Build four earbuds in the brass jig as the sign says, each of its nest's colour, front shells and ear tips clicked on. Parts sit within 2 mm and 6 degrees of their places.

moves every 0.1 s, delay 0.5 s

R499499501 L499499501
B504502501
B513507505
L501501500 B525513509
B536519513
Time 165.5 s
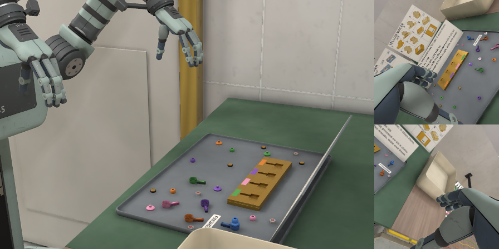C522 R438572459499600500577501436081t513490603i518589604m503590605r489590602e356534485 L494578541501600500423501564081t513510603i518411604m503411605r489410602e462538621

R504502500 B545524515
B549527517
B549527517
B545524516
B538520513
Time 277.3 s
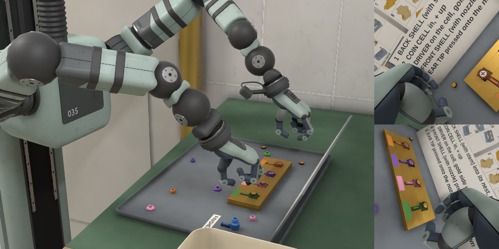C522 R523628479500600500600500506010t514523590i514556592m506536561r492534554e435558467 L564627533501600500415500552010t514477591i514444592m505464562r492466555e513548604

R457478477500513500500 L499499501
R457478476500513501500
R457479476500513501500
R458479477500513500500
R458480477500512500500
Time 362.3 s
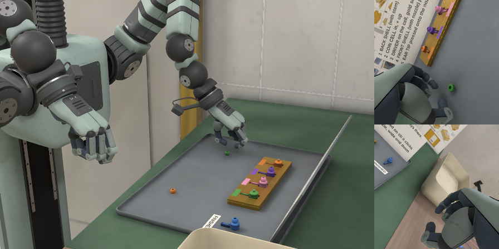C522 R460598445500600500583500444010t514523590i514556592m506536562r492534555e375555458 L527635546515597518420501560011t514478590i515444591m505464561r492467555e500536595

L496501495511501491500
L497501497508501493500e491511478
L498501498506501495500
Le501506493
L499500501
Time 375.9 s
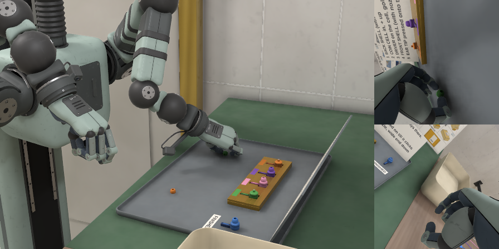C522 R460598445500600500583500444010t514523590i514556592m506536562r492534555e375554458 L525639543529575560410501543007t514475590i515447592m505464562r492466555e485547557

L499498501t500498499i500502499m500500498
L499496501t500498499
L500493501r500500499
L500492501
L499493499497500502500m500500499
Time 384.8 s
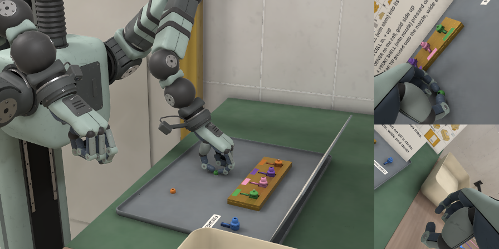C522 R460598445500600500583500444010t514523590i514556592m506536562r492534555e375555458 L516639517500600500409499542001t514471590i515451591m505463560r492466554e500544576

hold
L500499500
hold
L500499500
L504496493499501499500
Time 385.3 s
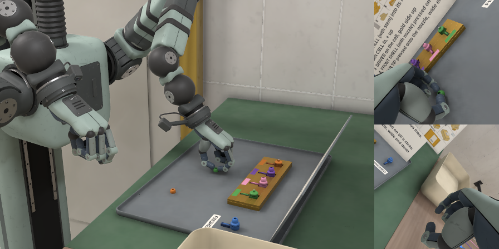C522 R460598445500600500583500444010t514523590i514556592m506536562r492534555e375555458 L516637517500600500409499542001t514471590i515451591m505463559r492466553e500543577

L508493484499503499500
L514491474500505500500e503508492
L518490466500506500500e503511487
L520490462499506500500
L520492462499506499500
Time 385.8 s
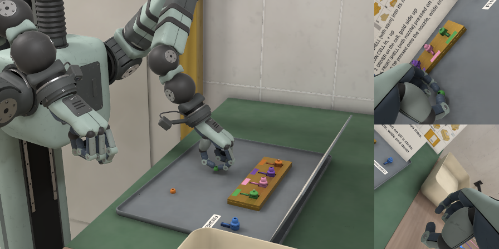C522 R460598445500600500583500444010t514523590i514556592m506536562r492534555e375555458 L516636517500600500409499542001t514471590i515451591m505463559r492466553e500543577

L519494465499506499500
L517496469499505499500
L514497476499504500500
L509499483500503500500
L504499492
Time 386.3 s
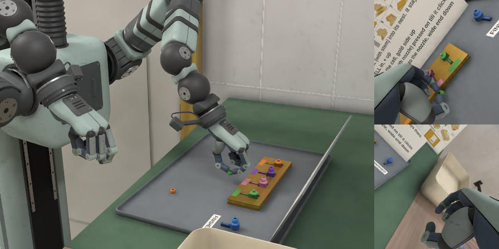C522 R461598445500600500583500444010t514523590i514556592m506536562r492534555e375555458 L524632501500600500413500550001t514471590i515451591m505463559r492466553e500546572

Li500501500
hold
hold
L500502502
L499504502
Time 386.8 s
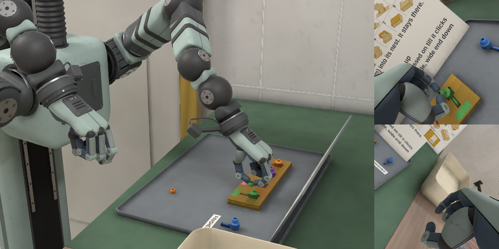C522 R460598445500600500583500444010t514523590i514556592m506536562r492534555e375555458 L532630486500600500418500557001t514471590i515451591m505463559r492466553e499553562

L500504502
L501502502
L501501502
L501501501
L501502501
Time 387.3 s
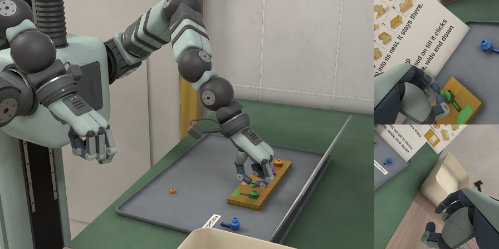C522 R460598445500600500583500444010t514523590i514556592m506536562r492534555e375555458 L532630485501600500418501557001t514471590i515451591m505463559r492466553e498554562

L500502501
L499502501
hold
hold
hold
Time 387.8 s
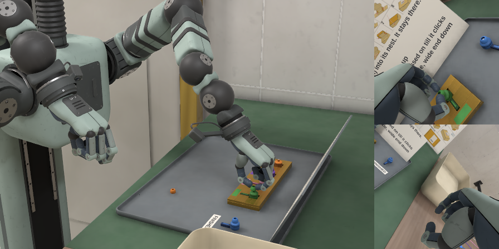C522 R460598445500600500583500444010t514523590i514556592m506536562r492534555e375555458 L533632485501600500418501557001t514471590i515451591m505463559r492466553e499555562

hold
hold
hold
L500499501500501500500t500499500
Lt500501500i500499500
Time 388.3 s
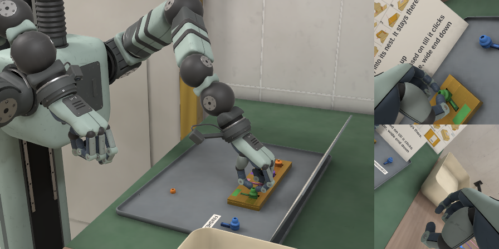C522 R460598445500600500583500444010t514523590i514556592m506536562r492534555e375555458 L533633485501600500418501557001t514471590i515451591m505463559r492466553e499555561

hold
Lt500502500i500498500
hold
L499498501t500503500i499496500m500500502r500500501
L499496501499499500500t500498500i500501500m500500503r500500503
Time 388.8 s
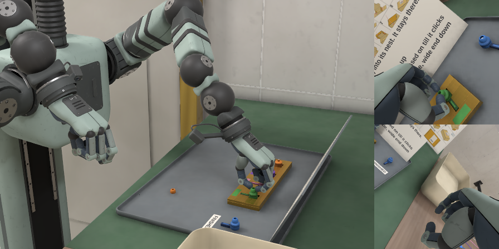C522 R460598445500600500583500444010t514523590i514556592m506536562r492534555e375555458 L533633485501600500419501558001t514471590i515451591m505463559r492466553e499555562

L500495501t500495500i500504500m500500503
L500496501t500496500
L500497501t500496500i500505500
Li500505500
Lt500498501
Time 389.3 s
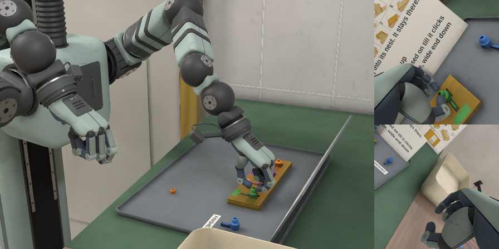C522 R460598445500600500583500444010t514523590i514556592m506536562r492534555e375555458 L533632485501600500418501558005t514474590i515448591m505463560r492466553e499555562

Lt500497501i500504500
L499503501t500496500i500502500
L499506502t500500499i500501499
L499509503t501497498i501503498m500500499r500500499
L498513503t502490494i502510494m500500498r500500498
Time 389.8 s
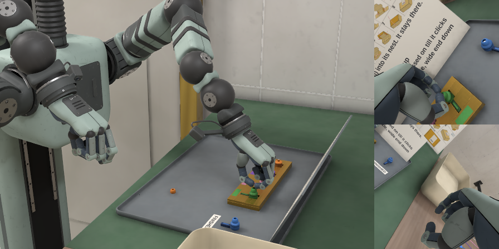C522 R460598445500600500583500444010t514523590i514556592m506536562r492534555e375555458 L533631485501600499418501557000t514468590i516455592m505463562r492466556e499554562

L497516504t503484490i503516489m500500497r500500497
L497519504t504480487i504518486m500500497
L497521504i504518487m500500497r500500498
L497523504t504481488m500500497r500500498
Li504518488r500500498
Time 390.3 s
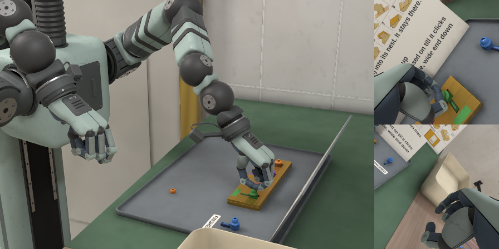C522 R460598445500600500583500444010t514523590i514556592m506536562r492534555e375555458 L533632485501600498418502557000t514466589i516457590m505463562r492466555e499555562

L498522503m500500497r500500498
L499515502r500500498
L501507501t504481489i504517489
L502502500t503488494i502510494m500500501r499500500
L502497500t501501500i499496499m500502503r500500504
L501493501501500500500t500512501i498485501m500500506r500501505
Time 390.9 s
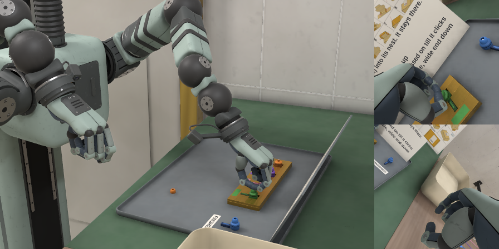C522 R460598445501600500583499444010t514523590i514556592m506536562r492534555e376554458 L533633485502600496418504557000t514466588i516457589m506463557r492466551e500555562

L500491502t500514502i498484502m500499504r500500505
L499493502m500499504
Lt500505500
Lm500500502
hold
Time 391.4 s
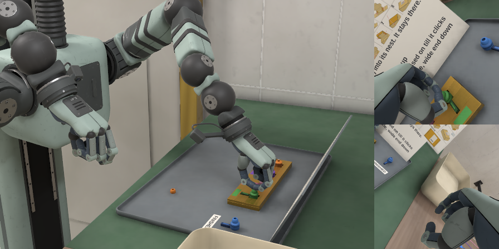C522 R461598445500600500583500444010t514523590i514556592m506536562r492534555e375555458 L533632484500600499418501557000t514466589i516457590m506464556r491466551e499555561

L498500502t500499500i500502500
L489499504500504500500t500498500i500502499
L477499507500508500500t501494498i501507497m500500498r500500498
L464501511500513500500t500498500i500501500m499500500r501500500
L454503513500517500500t500497499i500503499r500500499e503488516
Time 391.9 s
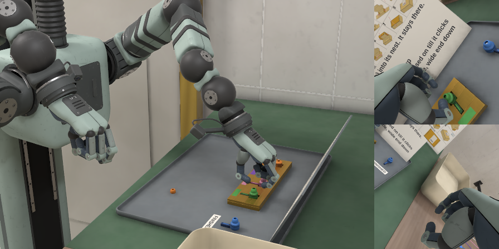C522 R460598445500600500583500444010t514523590i514556592m506536562r492534555e375555459 L534630484501600499418501557014t514479590i514442592m506463562r491466555e498554562

L449505513499518500500t500502501i500498501m500500501r500500501
L448507514500518500500i500499501
L452508513500517501500t500502501
L456509512500516501500
L467508510500512500500
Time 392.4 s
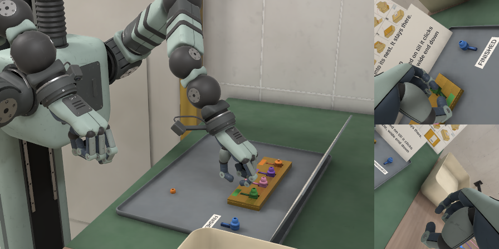C522 R460598445500600500583500444010t514523590i514556592m506536562r492534555e375555459 L522631488501600500428501569008t515475590i515446591m505463561r492466555e498550566

L477506507500508500500
L487503504500504500500
hold
L500499501
hold
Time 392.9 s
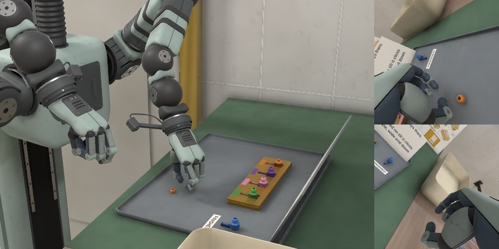C522 R460598445500600500583500444010t514523590i514556592m506536562r492534555e375555458 L496635495501600499453501588010t514477590i515445592m505463562r492466555e498545571

hold
hold
L500502501t500497500i500503500
L500504501t500498499i500502499m500500499r500500499
L500505501t500499500i500501500m500500501r500500501
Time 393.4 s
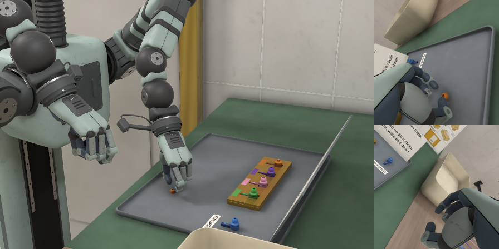C522 R460598445500600500583500444010t514523590i514556592m506536562r492534555e375555458 L492636496501600499457501590010t514477591i515445592m505463562r492466555e497544571

L500505501i500501500r500500501
L500504501i500502500m500500499r500500499
Lt500499500i500501500m499500500r500500499
Li500502499m500500499
Li500501500m500500501r500500501
Lt500496500i500503500
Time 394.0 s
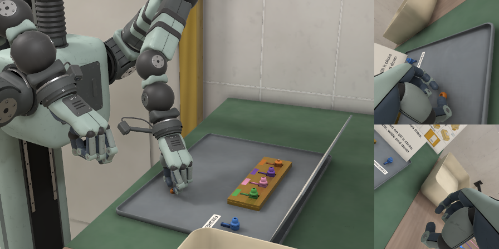C522 R460598445500600500583500444010t514523590i514556592m506536562r492534555e375555458 L492638496501600499457501590008t514475590i515446591m505463562r492466556e497545570

Lt500499500i500501500m500500501r500499500
Lm500500498r500500498
Lt500499500i500501500m500500501r500501500
Lt500500499i500501500m500500501r500501500
Lm500500499r500500499
Lt500498500m500499500r500499501
Lt500499500i500501500m500500499r500499500
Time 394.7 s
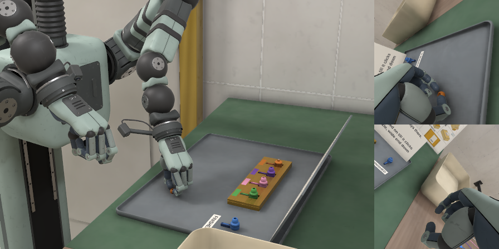C522 R460598445500600500583500444010t514523590i514556592m506536562r492534555e375555458 L492639496501600499457501590004t514473591i515449591m505464562r492466556e498546570

Lt500500501m500500501r500500501
Lt500497500i500502500
Lt500499500m499500500
Li500501500m500500501
Li500502499m500500499r500500499
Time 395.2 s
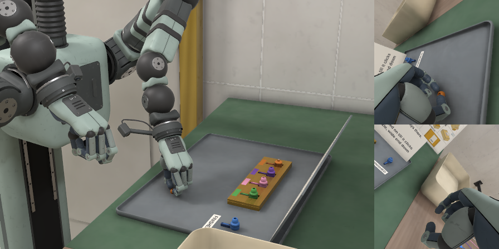C522 R460598445500600500583500444010t514523590i514556592m506536562r492534555e375555458 L492639496501600499457501590003t514472590i515450591m505463561r492466554e498546570

Lr500500498
Lt500499499m500500498
L500498502m500500498
L500497502r500500499
L499496501
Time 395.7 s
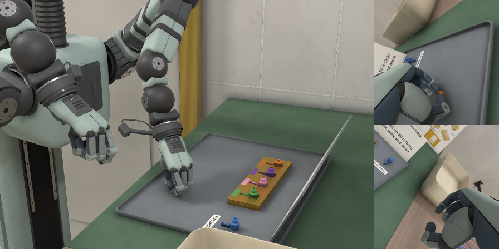C522 R460598445500600500583500444010t514523590i514556592m506536562r492534555e375555458 L492639496501600499457501590001t514471590i515451592m505464562r492466555e498546570

L499494501
L500493501
L500495501
hold
hold
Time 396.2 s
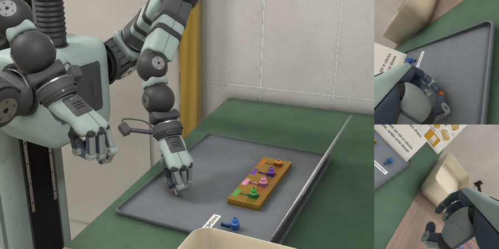C522 R460598445500600500583500444010t514523590i514556592m506536562r492534555e375555458 L492638496501600499457501590001t514471590i515451591m505464560r492466553e498545570

hold
L509498505500499500500
L521496511500498500500
L534493516500496500500e518502523
L543492520500495500500e520503527
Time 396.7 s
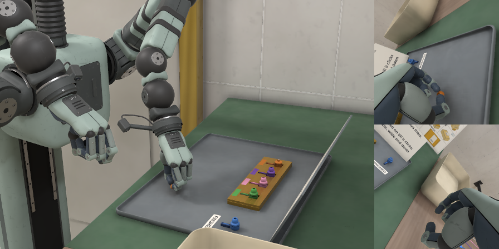C522 R460598445500600500583500444010t514523590i514556592m506536562r492534555e375555458 L492636496501600499457501590001t514471590i515451591m505464559r492466553e497544571

L547492521500494500500
L546493521500494500500
L546494521500494500500
L547495521500494500500
L547496521500494500500
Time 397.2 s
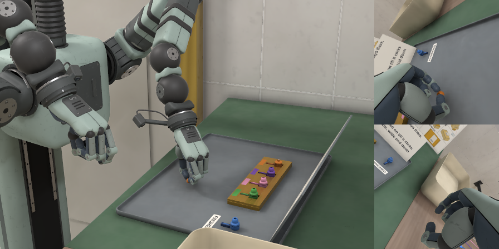C522 R460598445500600500583500444010t514523590i514556592m506536562r492534555e375555458 L503634500501600499453501588001t514471590i515451591m505464559r492466553e501544577

L545497521500494500500
L543498520500494499500
L539498518500495499500
L531498514500496500500
L522499510499497500500
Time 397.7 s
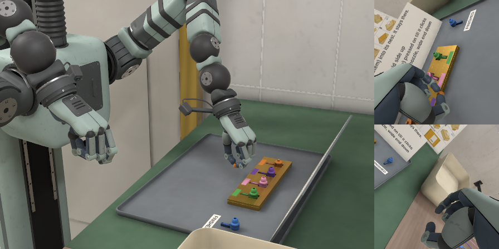C522 R460598445500600500583500444010t514523590i514556592m506536562r492534555e375555458 L529631511501600500444501583001t514471590i515451591m505464559r492466553e509546591

L511499506
hold
hold
hold
hold
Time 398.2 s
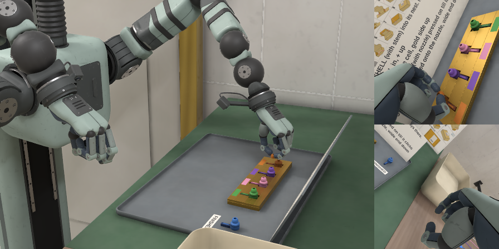C522 R461598445500600500583500444010t514523590i514556592m506536562r492534555e375555458 L550630519501600500436501577001t514471590i515451591m505464559r492466553e513549598

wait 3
L499499500
hold
L499500501
hold
hold
L499502501
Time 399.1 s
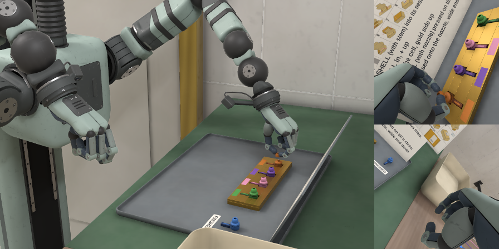C522 R460598445500600500583500444010t514523590i514556592m506536562r492534555e375555458 L552630520501600499436502577001t514472590i515451592m505464559r492466553e514550599

L499504501
L500503501
L501502501
L502501501
L501501501
L500502500
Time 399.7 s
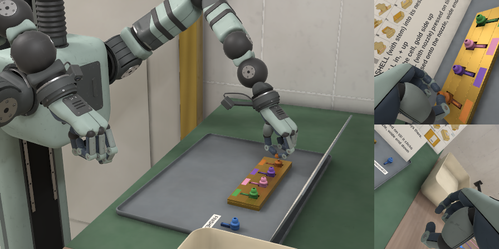C522 R460598445500600500583500444010t514523590i514556592m506536562r492534555e375555458 L551631520501600499436502577001t514472590i515451592m505464559r492466553e514550599

L499502500
hold
hold
L500500501500499500500t501499500
Lt500499500i500501500
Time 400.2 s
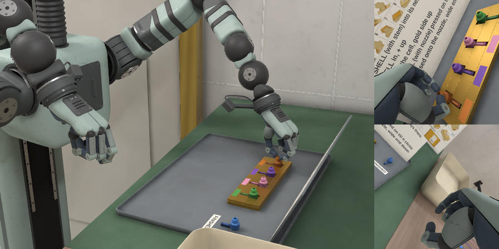C522 R460598445500600500583500444010t514523590i514556592m506536562r492534555e375555458 L552632520501600499436501577001t514472590i515451591m505464559r492466553e515550599

L500499501500499500500t500501500i500499500
hold
Lt500502500i500498500
Lt500503500i499496500m500500501r500500501
L499498501500501500500i499496500m500500502r500500502
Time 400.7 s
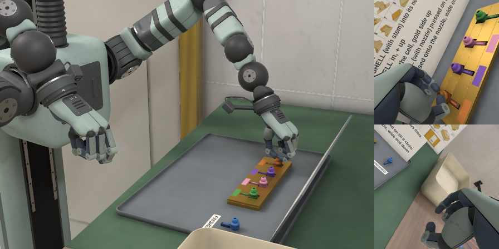C522 R460598445500600500583500444010t514523590i514556592m506536562r492534555e375555458 L552633520501600499435501576001t514472590i515452591m505464559r492466553e515551598

L500497502t500498500i500502500m500500503r500500503
L501496502t500496500i500505500r500500502
L501495502
Lt500496500i500505500
Li500505500
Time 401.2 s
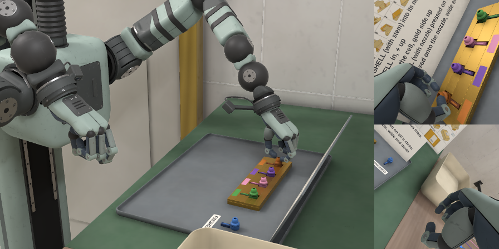C522 R460598445500600500583500444010t514523590i514556592m506536562r492534555e375555458 L552632520501600499435501576005t514474590i515449591m505464560r492466553e515551598

Li500505500
Lt500497500i500504499
L499503501t500496500e504506500
L499506502e505507500
L499509503t500496500i500501500
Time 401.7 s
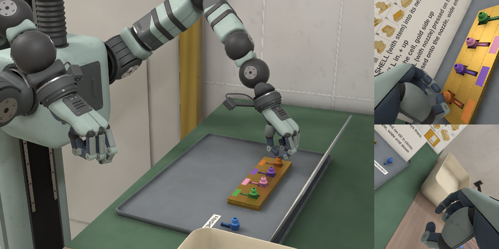C522 R460598445500600500583500444010t514523590i514556592m506536562r492534555e375555458 L552631520501600499435501576000t514470590i515453592m505464562r492466556e514550599

L499513504t501497498i501504498r500500499
L499517505t502490494i502511493m500500498r500500498
L499520506t504483488i504517487m500500497r500500497
L499522507t504482488i504517487
L499523507t504482489i504517488m500500497r500500498
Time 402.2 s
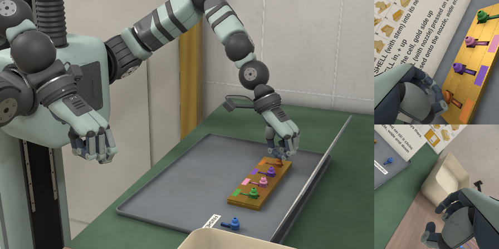C522 R460598445500600500583500444010t514523590i514556592m506536562r492534555e375555458 L552632520501600499435502576000t514466590i516457591m505464562r492466556e515551599

Li504517489m500500497r500500498
L499522506r500500498
L500515504m500500497r500500498
L501507502t504482490m500500498r500500498
L502501500t503489494i502510494m499500500r500499500
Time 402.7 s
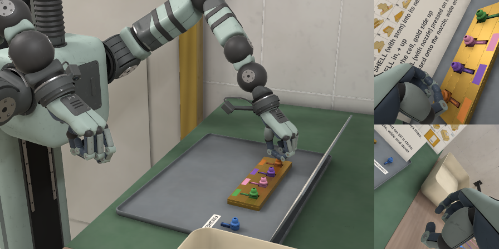C522 R460598445501600500583499444010t514523590i514556592m506536562r492534555e375554458 L552633520503600497435504576000t514466588i517458589m505464560r492466553e516552600

L501496500t501501500i499495500m500501503r500500503
L500493500t500511503i498485502m500500506r500501505
L499491501t500512503i498484502r500500505
L499492501t499511503m500499503r500500503
Lt500506500m500500502
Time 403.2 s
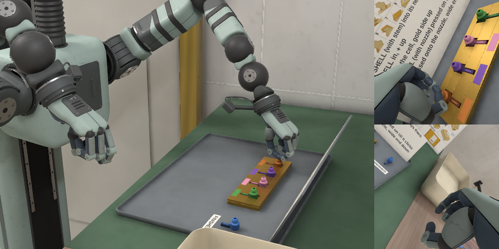C522 R460598445500600500583500444010t514523590i514556592m506536562r492534555e375555458 L553632520501600499435502576000t514466589i516459590m505464556r492466550e516552599

Lt500502499m500500501
hold
Rt500498500i500502500 L499499502t500501499i500499500
R499498501t499495501i499505500 L497492509500497500500t499505500i499495500
Rt499492501i499508500 L494484518500492500500t499509501i499492500
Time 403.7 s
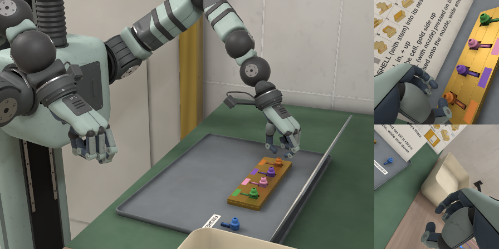C522 R460598445500600500583500444010t514523590i514556592m506536562r492534555e375555458 L553629520501600499435501576012t514478592i514443592m505464562r492466555e514550599

Rt498490501i499510500 L491475527500488500500t498510501i499490500
Rt499489501i499511502 L488469534500485500500t499511504i499489504
Rt499488505i499511506 L487467538500483501500t500511508i499489508
R500499501t500488509i500511509 L488468538500482501500t500512511i499489511
Rt500489511i500511511 L488469538501483501500t501510509i500491509
Rt502489508i500510507 L488471537501483501500t501510505i501491505
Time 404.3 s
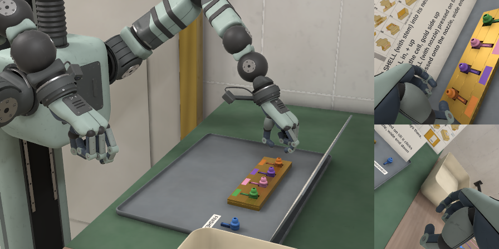C522 R460597445500600500583500444017t514519591i514560592m506536562r492534555e375554459 L552626524501600499431501573020t513483591i514438592m505464562r492466556e513547602

Rt500490503i500507503 L488474535501484500500t501508501i501492500e481491520
Rt500493500i501506499 L489477532501485500500t500505500e487496519
Rt499496499i500504499 L492482525500489500500t499504499e495500515
L495488518500492500500e497500510
L497494510
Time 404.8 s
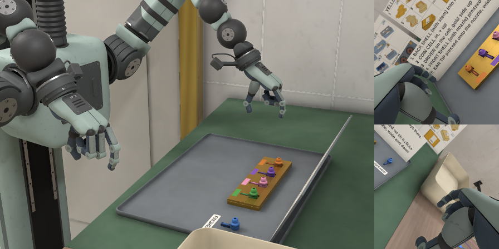C522 R461597445500600500583500444045t513501601i513579602m506536562r492534555e375554459 L546609543500600499412501548047t513501602i512419603m505464562r492466556e502537617

Rt500499500
hold
hold
hold
hold
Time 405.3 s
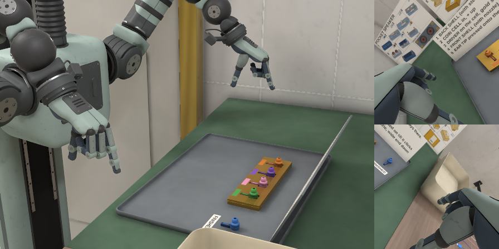C522 R461597445500600500583500444060t513490603i513588604m506536562r492534555e375554459 L541598558501600499403501525058t513510603i513414605m505464562r492466556e495534627

hold
hold
hold
hold
hold
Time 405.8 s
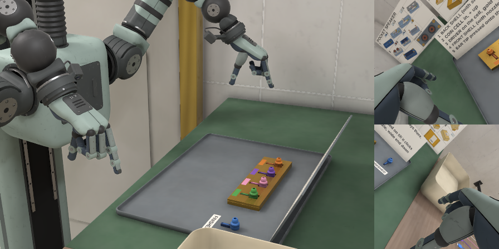C522 R461597445500600500583500444061t513489603i512589604m506536562r492534555e375554459 L541598559500600500403500525059t512511603i513414605m505464562r492466556e495534627

hold
hold
hold
hold
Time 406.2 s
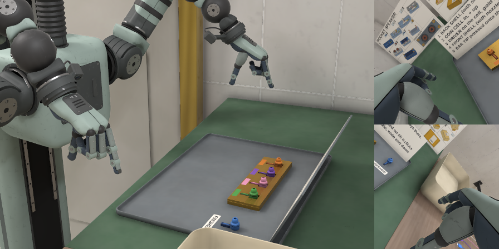C522 R461597445500600500583500444061t513489603i512589604m506536562r492534555e375554459 L541598559500600500403500525059t512511603i513414605m505464562r492466556e495534627

hold
hold
hold
hold
hold
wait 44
done
